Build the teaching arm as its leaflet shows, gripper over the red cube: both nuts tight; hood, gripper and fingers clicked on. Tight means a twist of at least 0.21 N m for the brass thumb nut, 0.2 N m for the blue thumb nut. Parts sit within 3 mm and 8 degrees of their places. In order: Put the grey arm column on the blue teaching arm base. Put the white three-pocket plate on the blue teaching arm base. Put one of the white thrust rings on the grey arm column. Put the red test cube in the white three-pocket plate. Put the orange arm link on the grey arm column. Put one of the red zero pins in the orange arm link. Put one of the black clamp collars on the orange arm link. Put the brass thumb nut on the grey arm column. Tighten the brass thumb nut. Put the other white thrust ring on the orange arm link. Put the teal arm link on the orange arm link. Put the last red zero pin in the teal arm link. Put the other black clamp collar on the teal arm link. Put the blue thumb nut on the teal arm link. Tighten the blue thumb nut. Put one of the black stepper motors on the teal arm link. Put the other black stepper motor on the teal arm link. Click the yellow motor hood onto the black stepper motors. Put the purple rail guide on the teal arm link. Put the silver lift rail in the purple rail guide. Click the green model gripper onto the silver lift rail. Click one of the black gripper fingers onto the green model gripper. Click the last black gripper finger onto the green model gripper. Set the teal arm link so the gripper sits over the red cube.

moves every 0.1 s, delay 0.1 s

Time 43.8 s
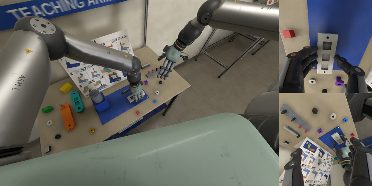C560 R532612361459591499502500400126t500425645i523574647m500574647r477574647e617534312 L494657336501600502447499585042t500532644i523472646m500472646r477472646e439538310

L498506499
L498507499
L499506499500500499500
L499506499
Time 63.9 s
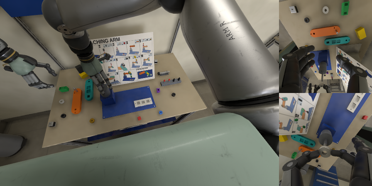C560 R445607329494600500569504428026t500476629i523578645m500520630r477577645e522515322 L383604330528596501499499600059t500539645i523462646m500462646r477463647e368519255

R502511499502500505500
R502513499502500505500
R502511499501500503500
R502507499
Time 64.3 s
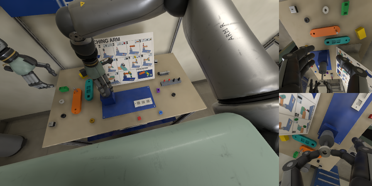C560 R445612329488599503569510428026t500476629i523578645m500520631r477577645e526518325 L383604330527596501499499600059t500539645i523462646m500462646r477463647e368519255

R502505499
R501505499
hold
R502500499
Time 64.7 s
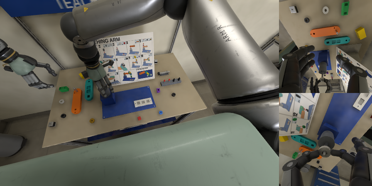C560 R445615329488599502569510428026t500476629i523578645m500520631r477577645e526520326 L383604330528596501499499600059t500539645i523462646m500462646r477463647e368519255

hold
hold
hold
R501505499
R502511499
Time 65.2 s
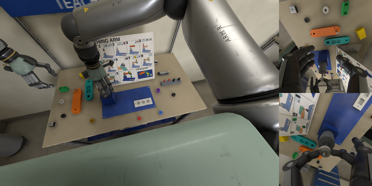C560 R445615329488599502569510428026t500476629i523578645m500520631r477577645e526520326 L383604330528596501499499600059t500539645i523462646m500462646r477463647e368519255

R502515499
R502517499
R502514499
R502509499
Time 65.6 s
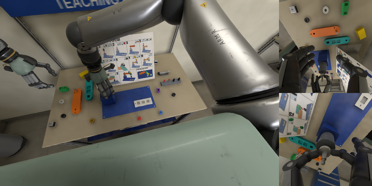C560 R445621329488599502569510428026t500476629i523578645m500520631r477577645e525524327 L383604330528596501499499600059t500539645i523462646m500462646r477463647e368519255

R502504499
hold
hold
hold
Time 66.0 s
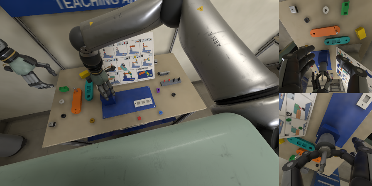C560 R445623330488599503569511428026t500476629i523578645m500520631r477577645e525525328 L383604330527596501499499600059t500539645i523462646m500462646r477463647e368519255

hold
Lt500502501i500497501m500498501r500496501
Lt500511503i500483502m500489503r500485501
Lt500522503i500459497m500477502r500456495
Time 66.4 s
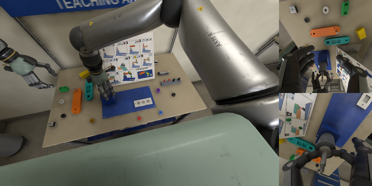C560 R445623330488599503569511428026t500476629i523578645m500520631r477577645e525525328 L383604330528596501499499600061t500540645i523461647m500461647r477461647e368519255

Lt500530500i500452491m500470499r500449489
Lt500527497i500454482m500474497r500458487
Rt500505498m500492496 Li500475487r500477488
Lt500510498i500487491r500487491
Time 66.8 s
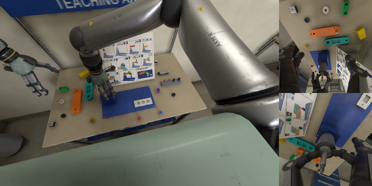C560 R445623330488599503569511428026t500476629i523578645m500520631r477577645e525525328 L383604330528596501499499600121t500569647i523408637m500430647r477408638e368519255

Lt500505499i500493495
Li500495496m500499500r500496496
Lr500496496
R502500499t500503499m500496498 Lt500497500i500499499m500504500r500497497
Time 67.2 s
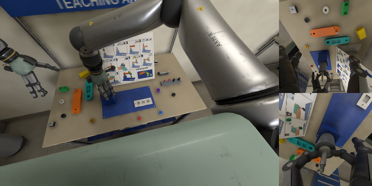C560 R445623330488599503569511428026t500476629i523578645m500520631r477577645e525525328 L383604330528596501499499600126t500575645i523398630m500426646r477401632e368519255

Rt500500501m500499500 Lt500493500m500508500
R502499499t500499500m500501500 Lt500490500m500511500
Lt500489500m500511500
Rt500498500m500501500 L504499497t500491500m500511500
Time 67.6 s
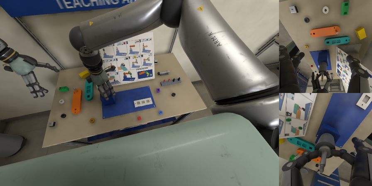C560 R446623329488599503569510428027t500475629i523578645m500520631r477577645e525525328 L383604330527596501499499600114t500567645i523399631m500436647r477398629e368519255

Rm500502500 L509499495t500492500m500511500
Rt500494500i500502499m500505500r500502499 L517499491500500501500t500494499m500511500
R501499499i500512494m500507500r500512494 L525498486500499501500t500494499m500511500
R501496499t500497500i500517491r500517491 L534498482500499501500t500493499m500511500
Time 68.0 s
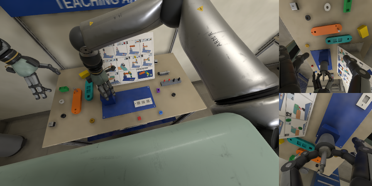C560 R446623329488599502569510428033t500472629i523578645m500523631r477578645e525525327 L388605327527596501499500600092t500559645i523399631m500449647r477398629e367520253

R502492499i500516490r500516490 L542499477500499502500t500492500m500512500
R505487499i500513491r500513491 L547499475499499502500t500491500m500512500
R509482500i500509493r500510492e507488499 L550498473499499502500t500491500m500512500
R519482504i500507494e517486502 L552499472499499503500t500491500m500512500
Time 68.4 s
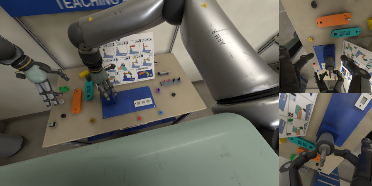C560 R447620330488599502569510428040t500470629i523598634m500528631r477597634e526524328 L406605318523597501497500600071t500550645i523399631m500462647r477398629e365521248

R533488508499501501500e530491507 L552499472500498503500t500491500m500505500
R544492512498501501500 L553500473499498503500t500491500m500505500
R552494515497501501500r500501499 L554502475499498503500t500491500m500503500e512488520
R555494516497501501500i500503498 L553507477499498503500t500490500e518486528
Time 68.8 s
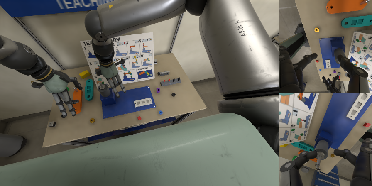C560 R461615334487599501568510427040t500470629i523599632m500528631r477602630e540519330 L428605306518598501494500600053t500541645i523399631m500470647r477398629e367519250

R555494515497501501500 L552513481499498503500t500489500m500502500e524488538
R554494515497501501500i500504496 L551519484499498503500t500495499i500499499m500509498r500501501e530492547
R555495515496502501500i500502498 L550524488500498503500t500499500m500501500r500499500e538497553
R556495515496502501500 L550528491500499503500t500498500i500498498m500499500e546502556
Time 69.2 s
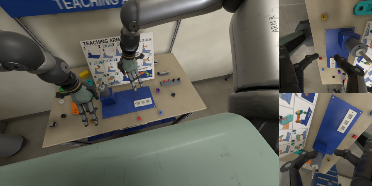C560 R485612342485599497566508425040t500470629i523602630m500528631r477602629e564518332 L450612299512599501491500600038t500532645i523399631m500476646r477398629e377513266

R555494515497501502500 L548530494500499503500t500497500e551508555
R556494515496502502500 L547532496500498503500e555514552
R555494515496502501500 L545534497500498503500i500497497
R554495515496501501500 L543535498500498503500
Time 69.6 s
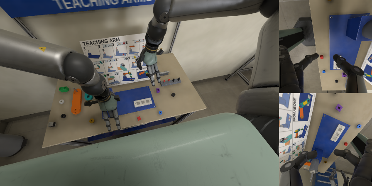C560 R509610349481598491564505423040t500470629i523603629m500528631r477602629e587519327 L470626297506600500488500599039t500530645i523399631m500473646r477399630e399515290

R553495515497501501500 L542535499500498503500t500499500
R553494515497502501500e527501484 L539533499500499502500
R553494514497502500500 L535529499501499502500
R548494513498501500500 L529524499
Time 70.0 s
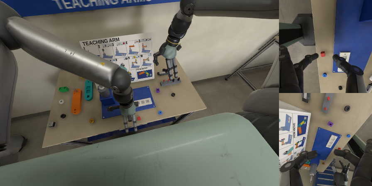C560 R532608356479597487562503422040t500470629i523603629m500528631r477602629e602521319 L488641297502600500486500599038t500529645i523399631m500473646r477399630e424527305

R543495512498501500500 L523520498500499501500e530516507
R536495510498501500500 L517515499
R530496508 L512510499
R522497505499500500500 L506506499
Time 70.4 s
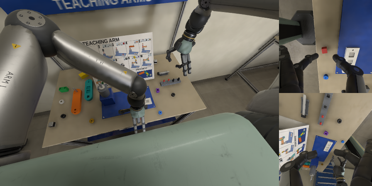C560 R551606362478596484561501421040t500470629i523603629m500528631r477602629e610522314 L498650297500600500485500599038t500529645i523399631m500473646r477399630e438535309

R514497503 L502502499
R508498502
R503499500
hold
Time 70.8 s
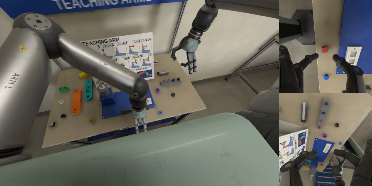C560 R557606364478596483561500421040t500470629i523603629m500528631r477602629e611522313 L499651297500600500485500599038t500529645i523399631m500473646r477399630e440537310

hold
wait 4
R497498498 L498499499
hold
hold
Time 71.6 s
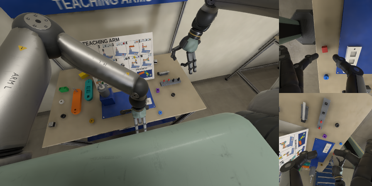C560 R556606364478596484561500421040t500470629i523603629m500528631r477602629e611522313 L499651297500600500485500599038t500529645i523399631m500473646r477399630e440537310

hold
L499504498500498500500
R499499499 L498508497500495500500
L498512497500490500500
